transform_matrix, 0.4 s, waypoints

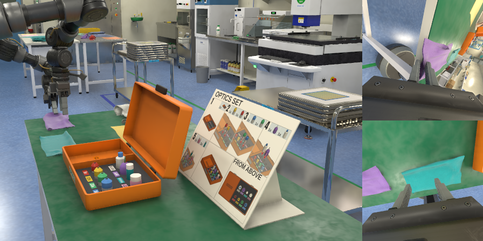R 392 -198 132, 0 0 -100, -38 -93 0, 60. L 555 179 12, -29 -71 -64, -24 -60 77, 14. Base. Camera -403 -1617 543, 69 67 -28, 69 -72 0
right matrix: 0.925 -0.380 -0.002 0.392 -0.380 -0.925 -0.002 -0.198 -0.001 0.002 -1.000 0.132; gripper: 0.060
left matrix: 0.926 -0.239 -0.292 0.555 -0.377 -0.596 -0.709 0.179 -0.005 0.767 -0.642 0.012; gripper: 0.014
base: 0.000 0.000 0.000

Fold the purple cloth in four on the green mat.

left matrix: 0.926 -0.239 -0.292 0.555 -0.377 -0.596 -0.709 0.178 -0.004 0.767 -0.642 0.014; gripper: 0.007
